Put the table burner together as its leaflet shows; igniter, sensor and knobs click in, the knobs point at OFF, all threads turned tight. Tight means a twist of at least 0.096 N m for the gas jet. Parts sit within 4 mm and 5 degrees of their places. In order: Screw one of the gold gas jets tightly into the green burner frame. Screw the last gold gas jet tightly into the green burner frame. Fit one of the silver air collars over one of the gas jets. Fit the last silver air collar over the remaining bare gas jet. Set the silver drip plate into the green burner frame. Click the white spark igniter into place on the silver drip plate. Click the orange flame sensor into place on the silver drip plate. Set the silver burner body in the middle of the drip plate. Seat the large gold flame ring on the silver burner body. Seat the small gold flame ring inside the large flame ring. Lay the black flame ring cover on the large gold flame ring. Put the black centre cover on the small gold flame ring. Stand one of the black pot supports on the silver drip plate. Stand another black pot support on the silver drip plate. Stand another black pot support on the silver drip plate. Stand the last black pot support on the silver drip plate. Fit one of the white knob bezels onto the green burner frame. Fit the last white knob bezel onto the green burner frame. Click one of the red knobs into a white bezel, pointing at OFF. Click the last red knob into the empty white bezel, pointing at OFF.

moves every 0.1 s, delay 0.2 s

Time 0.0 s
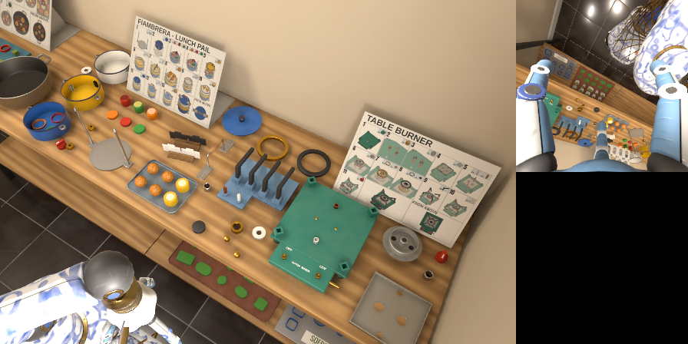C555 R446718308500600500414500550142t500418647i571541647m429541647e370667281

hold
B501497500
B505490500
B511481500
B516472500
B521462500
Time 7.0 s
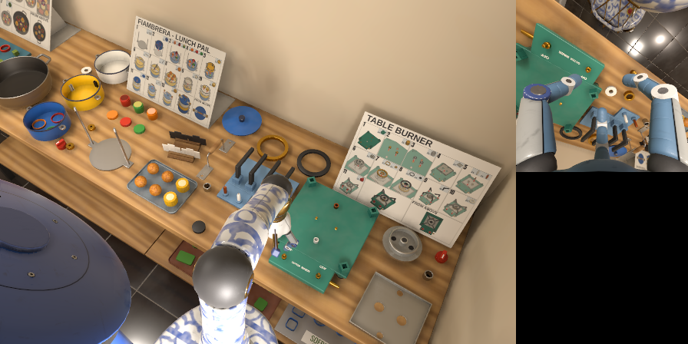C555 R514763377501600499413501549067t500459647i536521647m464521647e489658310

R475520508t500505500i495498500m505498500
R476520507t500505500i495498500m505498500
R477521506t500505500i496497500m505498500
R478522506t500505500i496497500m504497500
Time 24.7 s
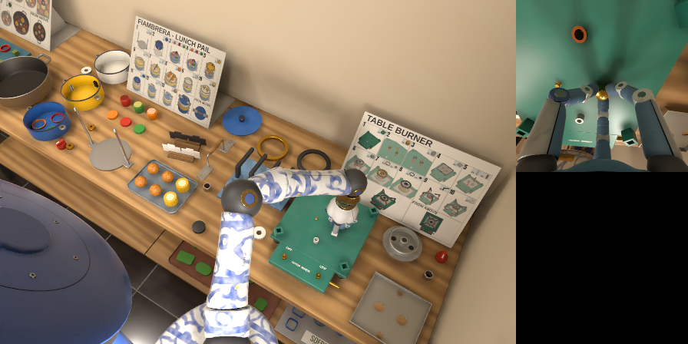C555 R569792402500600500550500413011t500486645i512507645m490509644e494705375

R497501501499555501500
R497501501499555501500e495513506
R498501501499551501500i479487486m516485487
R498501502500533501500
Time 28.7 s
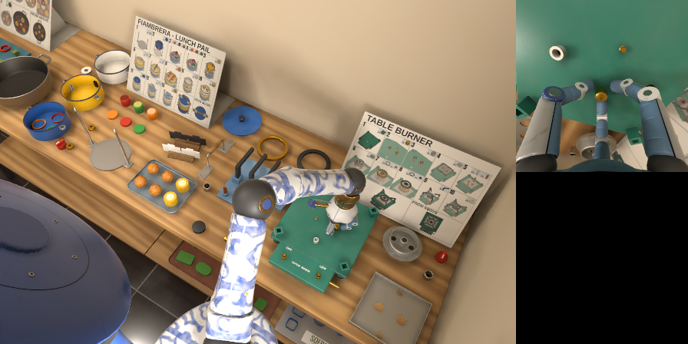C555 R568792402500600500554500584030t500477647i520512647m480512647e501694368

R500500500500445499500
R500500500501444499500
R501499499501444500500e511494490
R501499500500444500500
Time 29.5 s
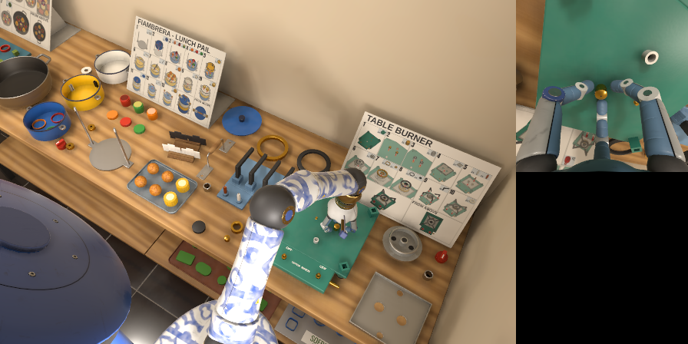C555 R568792402500600500416500555030t500477647i520512647m480512647e511688360

R500500500t500504500i498498500m502499500
Rt500509500i493495500m507496500
Rt500509500i492495500m508495500
Rt500506497i492495496m508495496
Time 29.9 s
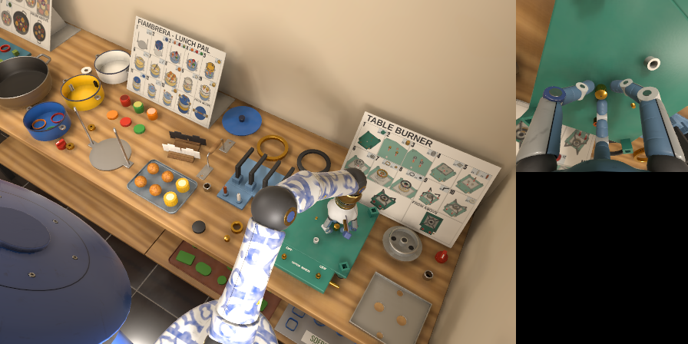C555 R568792402500600500414500550027t500479647i519511647m481511647e512687359

Rt500512493i486492491m514492491
Rt500518488i479488484m521488484
R500499500500504500500t500519489i479488485m521488485
R499499500500523500500
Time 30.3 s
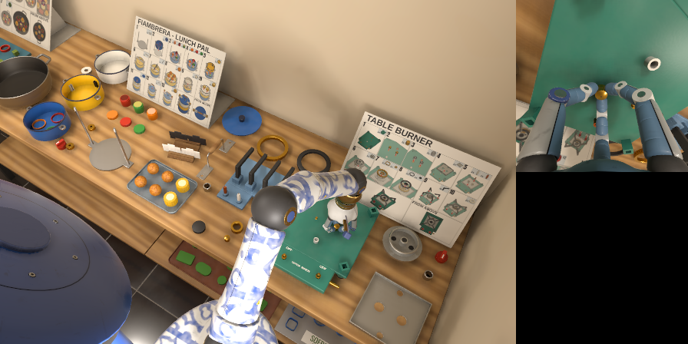C555 R568792402500600500414500551013t500485646i512507645m488507645e512688359

R499498500500543500500m520488486
R499499500500554500500e487506511
R499499500500556501500
R499499500500556501500
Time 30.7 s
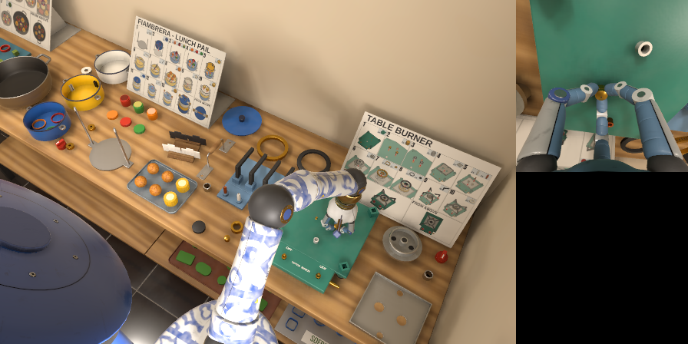C555 R568792402500600500441500581012t500486645i511506644m488507644e510688360

R499499500499556500500e487509511
R498499500499556500500
R498499500499556501500
R498499500500555501500i482488487e489510510
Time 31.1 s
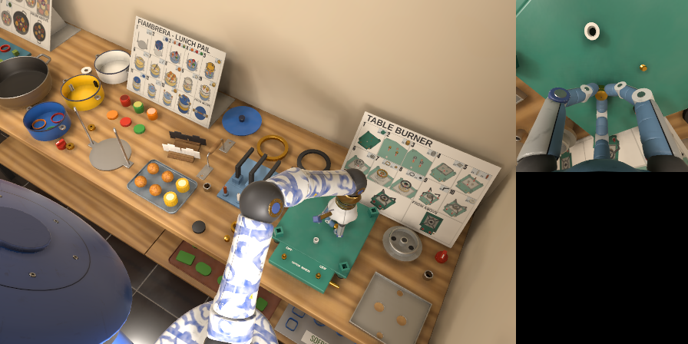C555 R568792402500600500518500598011t500486645i511506644m488507644e505691365

R498500500499555501500
R498500500499556500500
R498500500499556500500
R498500500499556501500e489512509
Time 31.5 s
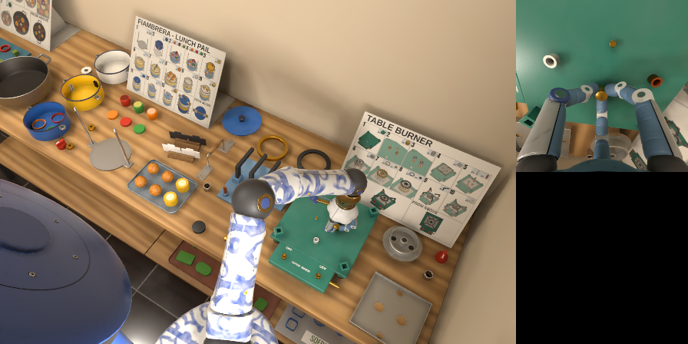C555 R569792402500600500583500555011t500486645i511507644m488507644e501696369

R498500500500556501500
R497500500499556501500
R497500500499556501500e491513508
R498500501499556501500i480486486m519485486
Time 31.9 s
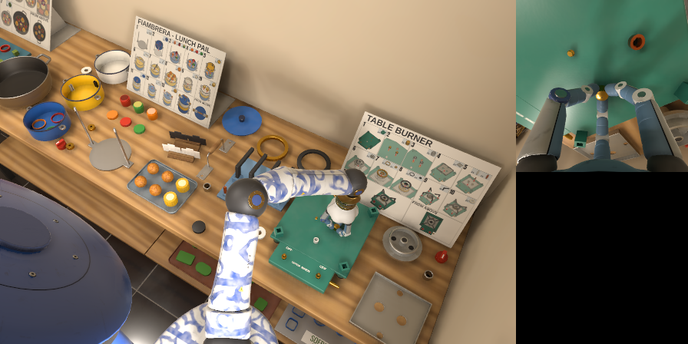C555 R569792402500600500597500478012t500487645i511507644m488508644e497700372

R498500500499556501500
R497501500499556501500e492513507
R497500500499556500500i478488486
R497500500499555501500
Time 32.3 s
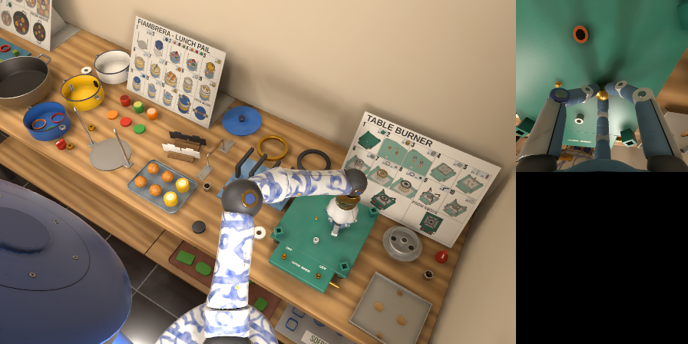C555 R569792402500600500551500414012t500487645i513506644m489508644e494705375

R497501501499556501500e495513506
R497501501499556501500
R497501501499552501500e495513505
R498501500500533501500i477490485m516484486
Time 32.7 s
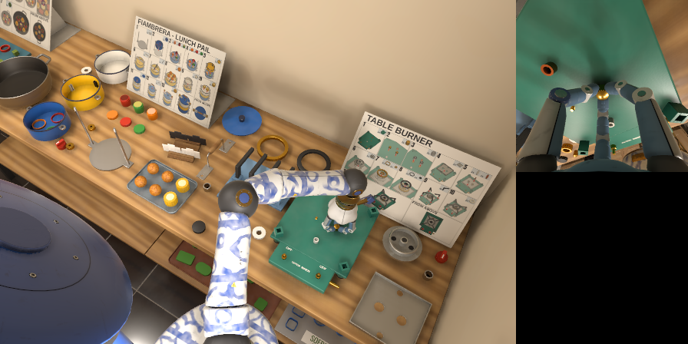C555 R569792402500600500473500404012t500487645i513506645m490508644e492710378

hold
R498500501500502500500
hold
hold
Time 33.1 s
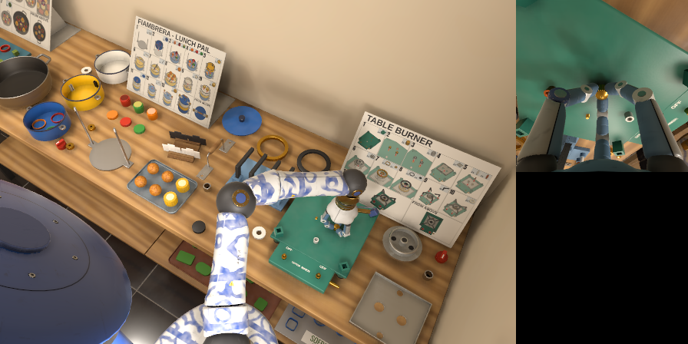C555 R568792402500600500438500422011t500486645i513506644m490507644e490714379

Rt500514493i483492490m513489491
Rt500505498i494497497m504496497
Rt500499500i501500500m499500500
Rt500499500i501501500m499500500
Rt500498500m498500500
Rt500498500i500501500m498501500
Rt500497499i501502499m497502500
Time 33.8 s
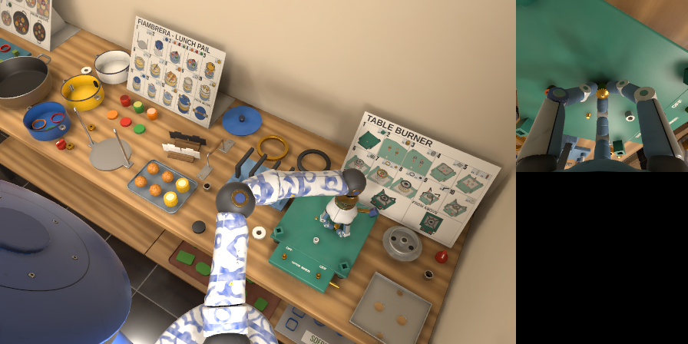C555 R568792402500600500438500422016t500484646i516507645m489508644e490714379

hold
hold
hold
hold
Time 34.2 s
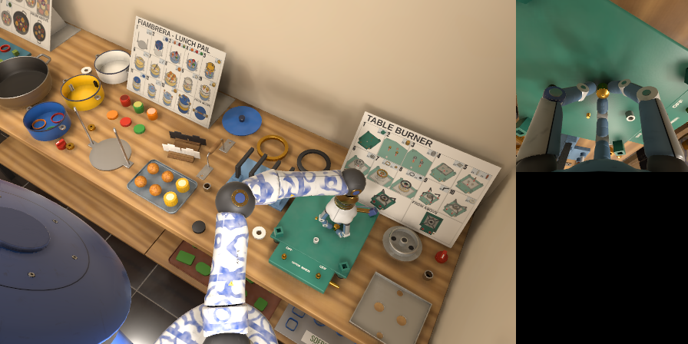C555 R568792402500600500438500422022t500480645i517509644m486509644e490714379

Rt500499501i500500501m499501501
R500500500500496500500t500498501i501501501m497501501
R500500500500477500500t500497501i502502502m496502502
R500500499501456500500m496501502
R500499499501445500500m497501501e504489496
R500499500501442500500
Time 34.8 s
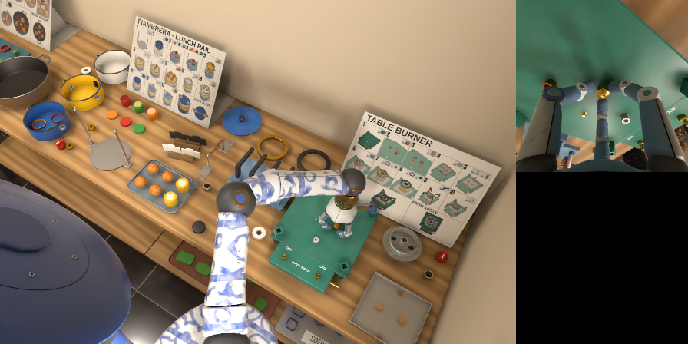C555 R568792402500600500456500410026t500478646i518510646m483511646e490713379

R500500501501442499500
R501499500501443499500i501500500e505489494
R500499499501442499500
R500500500501442500500
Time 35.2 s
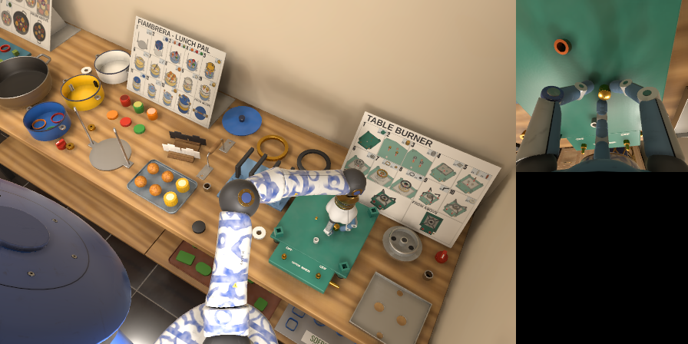C555 R568792402500600500537500407029t500477646i519511646m481511646e493707377

R500499500501442500500e507488494
R501499500501443500500
R500500500501443499500
R501500499501443499500
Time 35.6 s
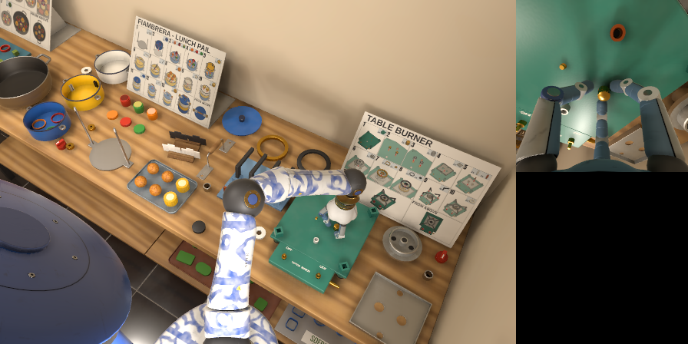C555 R568792402500600500594500465029t500477646i520511646m481511646e495703374

R500499500500442499500e508490492
R500499500500442500500
R500499500501442500500
R501499499501443500500e510490491
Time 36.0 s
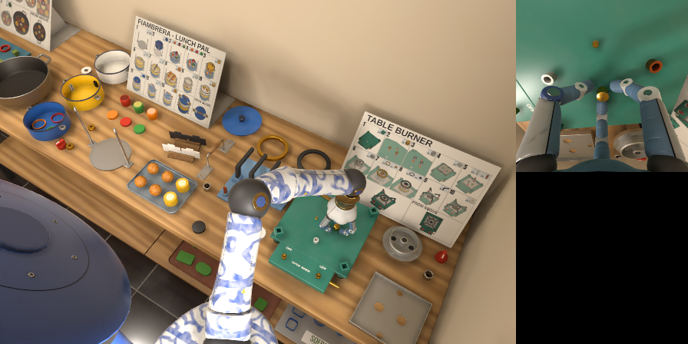C555 R568792402500600500589500545029t500477646i520511646m481511646e499697370

R500499500501443499500
R499499501500443499500
R500499500500443499500
R501499499500442500500e511493491
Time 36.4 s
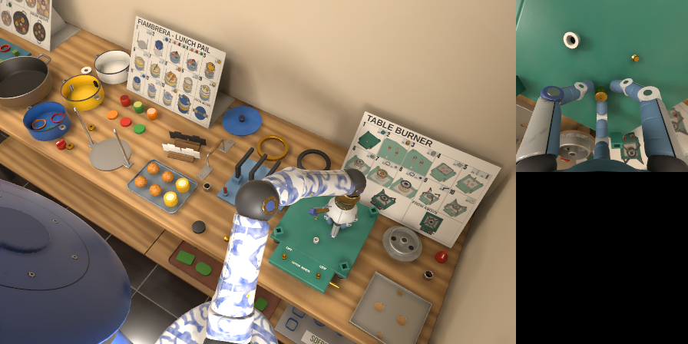C555 R568792402500600500527500596029t500477646i520511646m481511646e503693366

R500500500500442500500
R500499500501442500500
R501499500501443500500
R501499499500447499500e510495492
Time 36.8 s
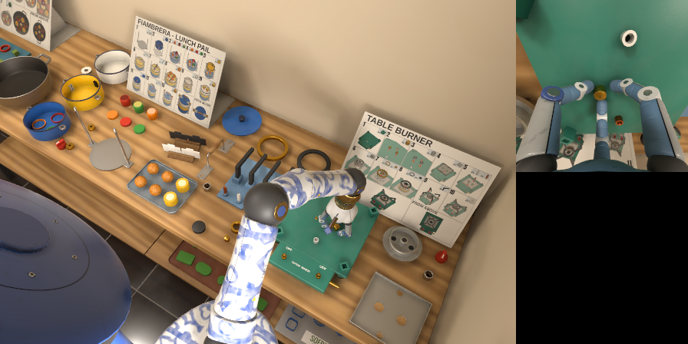C555 R568792402500600500446500584029t500477646i520511646m481511646e508690362

R500500500500466499500
R499500500500486500500
hold
Rt500502500i498499500m502499500
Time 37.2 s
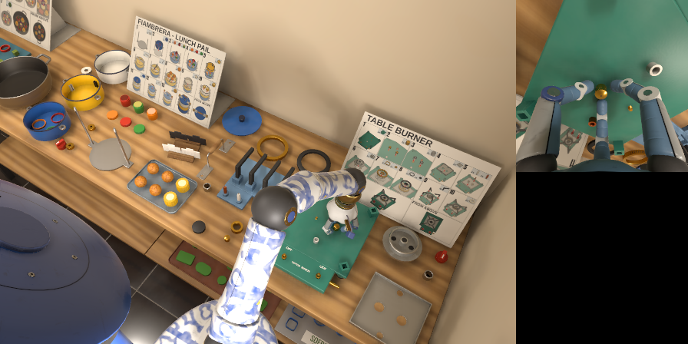C555 R568792402500600500408500538029t500477646i520511646m481511646e512687359

Rt500507500i493496500m507496500
Rt500511500i490495500m510495500
Rt500502500i496498499m503498499
Rt500507496i490494494m510494494
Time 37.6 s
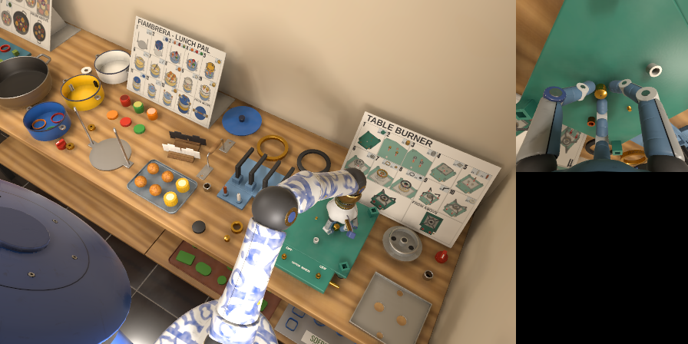C555 R568792402500600500407500538022t500481646i516509647m484509646e512687359

Rt500514491i483490487m517490487
R500500500500504500500t500519489i478487484m522487484
R500499500500523500500i480488486m520488486
R500499500500544500500
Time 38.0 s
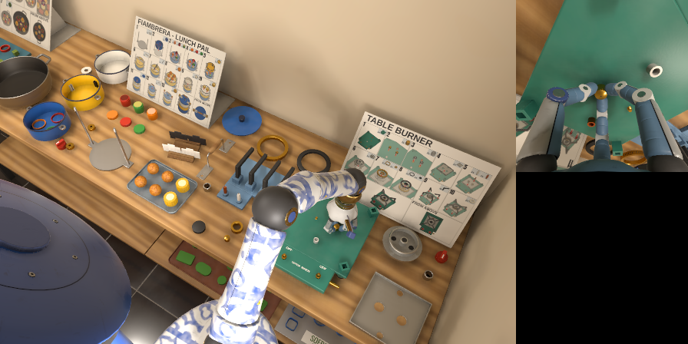C555 R568792402500600500408500538012t500484645i511507644m489507644e512687359

R500499500500556500500i481489487m518487487e487506510
R499499500500558501500
R499499500500557501500
R499499499499557501500e487508511
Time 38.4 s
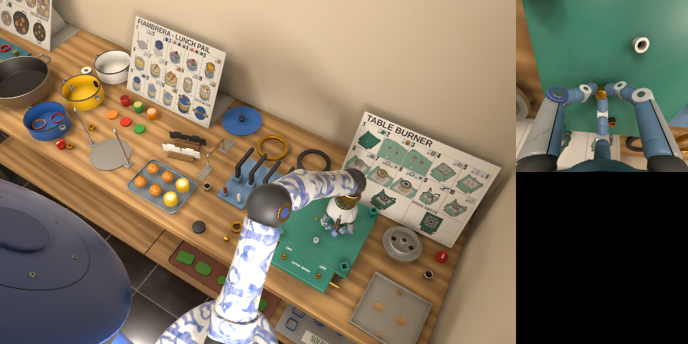C555 R568792402500600500447500585012t500484645i511506644m489507644e509689361

R499500499499558501500
R498500499499558501500
R498500499499557500500e487510510
R498500500499557500500m519486486
